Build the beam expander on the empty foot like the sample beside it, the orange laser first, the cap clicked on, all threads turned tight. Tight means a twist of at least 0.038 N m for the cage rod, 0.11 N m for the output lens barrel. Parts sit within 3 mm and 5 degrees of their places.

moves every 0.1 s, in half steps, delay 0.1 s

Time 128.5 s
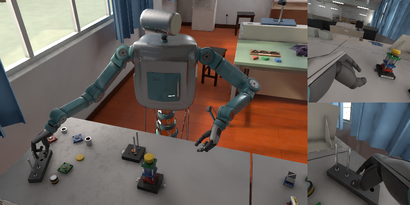C533 R342726473506587451402497481013t515527625i515566625m507543574e401686564 L545708465422562492490500599012t515472624i515434625m506456574e627677549

hold
R497500497
hold
R500500500502500500500
hold
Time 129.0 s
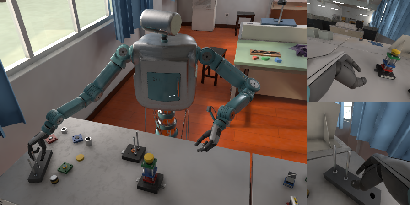C533 R340726472506588453402496481013t515527625i515566625m507543574e401685562 L545708465422562492490500600012t515472624i515434625m506456574e627677549

hold
hold
R504504493t500503500i500497500
R505506485t500506499i501496499m499500499
R507506477t500503500i500498500m499500500
R506504475t500502500i500499500
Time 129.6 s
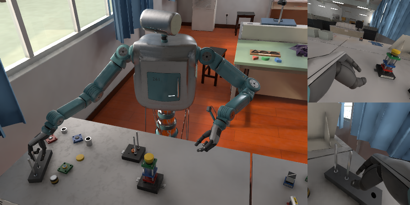C533 R341727470506588453402496481008t515530624i515563625m506543574e402683559 L545708465422562492490500599012t515472624i515434625m506456574e627677549

R505504479t500504499i500496499m500500499
R504500482t500500499i500499500m501500500
R503500484t500504499i500497499m500500499
R503500484t500499501i500501501m500500501
Rt500501500i500499500
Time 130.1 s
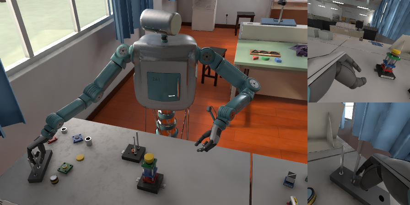C533 R342727465506588453402496481004t515533624i516561625m506543574e403680554 L545708465422562492490500599012t515472624i515434625m506456574e627677549

Rt500505499i501495499m500500498
Rt500499500i500499500m500501500
R500500500t500503501i500497501
Rm500500502
Rt500503500i500496500
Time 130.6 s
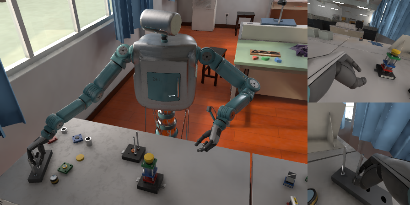C533 R342727464506588453402496481002t515535624i516560626m506544574e403680553 L545708465422562492490500600012t515472624i515434625m506456574e627677549

Rt500505500i501494500
Rt500506500i501494500
Rt500502499i501497499
Rt500506498i501494497m500500498
Rt501510496i502490495m500500497
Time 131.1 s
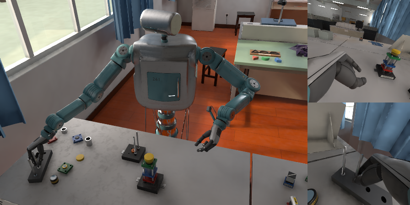C533 R342727464506588453402496481000t515537625i516557626m506543575e403680553 L545708465422562492490500600012t515472624i515434625m506456574e627677549

R500498500t501512496i501489496
R500492500t501512496m500500497
R500488500i501489496m500500497
R500488500m500500497
R500492500m500500497
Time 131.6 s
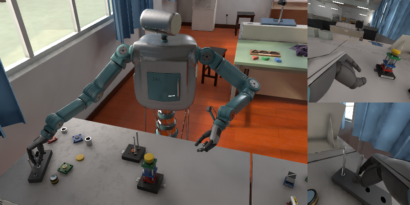C533 R343726464506588453402496481000t515538624i516556626m506544570e403680554 L545708465422562492490500600012t515472624i515434625m506456574e627677549

R500494500
Ri502489496m500500497
hold
Rm500500497
hold
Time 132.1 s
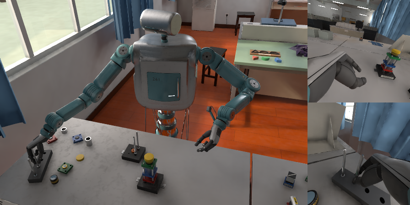C533 R343725464506588453402496481000t515538624i516556625m506544566e403680554 L545708465422562492490500600012t515472624i515434625m506456574e627677549

Rt502512496m500500497
R500496500
R500488500
R500480500m500501499
R500474500
R502468500
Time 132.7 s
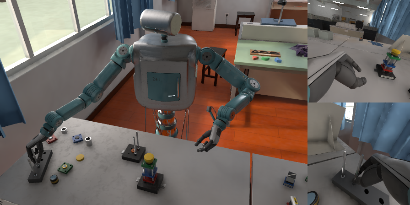C533 R343722464506588453402496481000t515538624i516556625m507544563e402680554 L545708465422562492490500600012t515472624i515434625m506456574e627677549

R506468501500498498500
R512468503500494498500
R518470504500490500500
R527474506500486500500
R537480508500484500500
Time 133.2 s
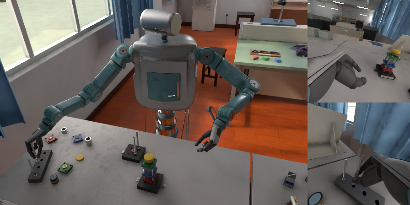C533 R345715465508588454403496477000t515538624i516556625m507545563e401681556 L545708465422562492490499600012t515472624i515434625m506456574e627677549

R547484509500480500500
R559488511500478500500e494520538
R571492514500474498500
R581494514500470498500
R587496513500468498500
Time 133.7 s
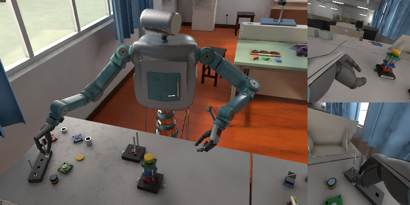C533 R361710468518588457410497457000t515538624i516556625m507545563e400687567 L545708465422562492490500600012t515472624i515434625m506456574e627677549

R591496514500466500500
R593498517500466500500
R593500517500466498500
R593500515500466498500
R593500515500466498500
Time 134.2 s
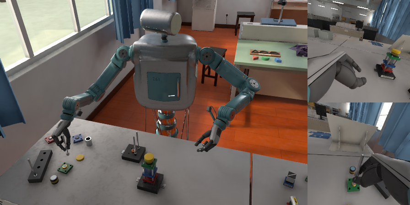C533 R386710472530588464427497432000t515538624i516556625m507545563e401692576 L545708465422562493490499600012t515472624i515434625m506456574e627677549

R593502517500468498500
R593502515500468498500
R593502515500468500500
R591502514500468500500
R591506514500468498500
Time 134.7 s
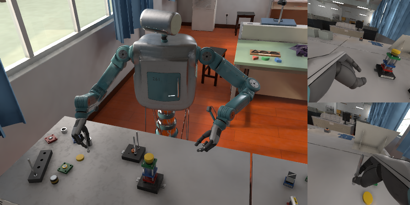C533 R411710477539589474450497414000t515538624i516556625m507545563e404695579 L545708465422562492490499600012t515472624i515434625m506456574e627677549

R589506514500468498500t503512496
R589506514500468498500
R589508514500468500500
R587510513500470500500
R581512512500470500500
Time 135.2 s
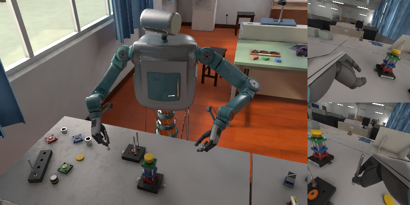C533 R435712481545588486477497403000t516538624i516556625m507545563e407698578 L545708465422562492490500600012t515472624i515434625m506456574e627677549

R573510512500474498500
R563510510500478498500
R552512507500482500500
R540514505500486500500
R528518504500490498500
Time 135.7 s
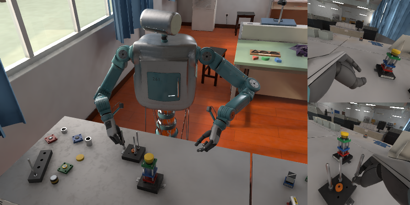C533 R452715484547588496497497400000t516538624i516556625m507545563e410699576 L545708465422562492490500599012t515472624i515434625m506456574e627677549

R518522504500494498500
R510522502500496500500
R504518501
R500512500
R500506500
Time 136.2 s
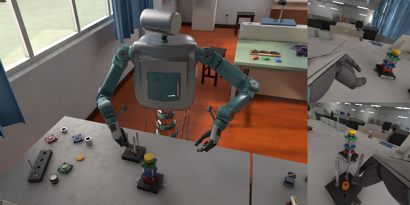C533 R456720485547588499502497400000t516538624i516556625m507545563e412700577 L545708465422562492490499600012t515472624i515434625m506456574e627677549

R500502500
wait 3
R498500500
R498502500
R498504500
R498504500
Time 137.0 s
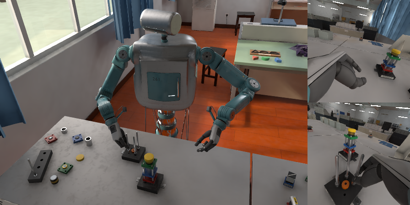C533 R455721485547588498502497400000t516538624i516556625m507545563e412701577 L545708465422562492490500600012t515472624i515434625m506456574e627677549

hold
R500502500
R500504500
R500504500
R500504500
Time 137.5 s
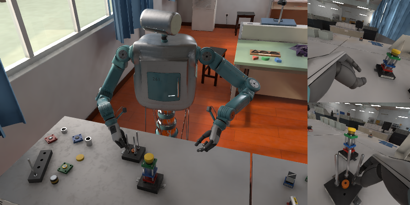C533 R455722485547588498502497400000t516538624i516556625m507545563e412701577 L545708465422562492490500600012t515472624i515434625m506456574e627677549

R500504500
R500504500
R500504500
hold
hold
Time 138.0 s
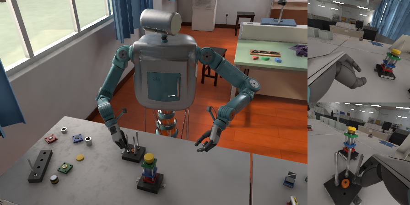C533 R455723485547588498502497400000t516538624i516556625m507545563e412701577 L545708465422562492490500600012t515472624i515434625m506456574e627677549

hold
R500500500500504500500
R500500500500510500500
R500500502500516500500
R500500502500522500500
R502502502500530500500
R501502504500536500500
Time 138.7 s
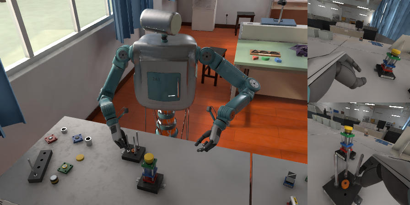C533 R455723485547588492488497401000t516538624i516556625m507545563e416704580 L545708465422562492490499600012t515472624i515434625m506456574e627677549

R501500504500536500500
R502500502500536500500
R501502504500538500500
R501500504500538502500
R502500502500538502500
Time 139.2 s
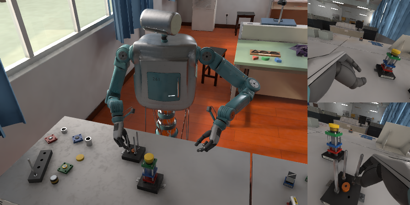C533 R455723485541588477456497410000t517538624i516556625m507545563e428709585 L545708465422562492490500600012t515472624i515434625m506456574e627677549

R502502502500536500500e547514502
R502500502500536500500t500512496e533508497
R502500502502538500500e522504493
R502500502502538500500e517502487
R502502502500536500500e514500485
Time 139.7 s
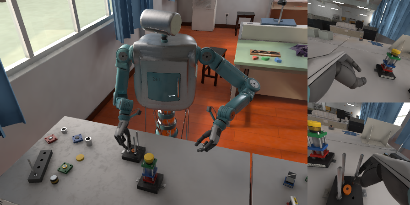C533 R455723486531588464428497431000t516538624i516556625m507545563e437712583 L545708465422562492490500599012t515472624i515434625m506456574e627677549

R502500502500532500500e508498483
R502500502500526500500e500496482
R500500502500518502500e495496485
R500500502500512502500e494496488
hold
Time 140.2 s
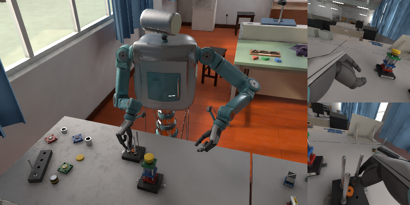C533 R456723486521588458414497450000t516538624i516556625m507545563e437711580 L545708465422562492490499599012t515472624i515434625m506456574e627677549

Re488496491
hold
R498500500500500498500
hold
hold
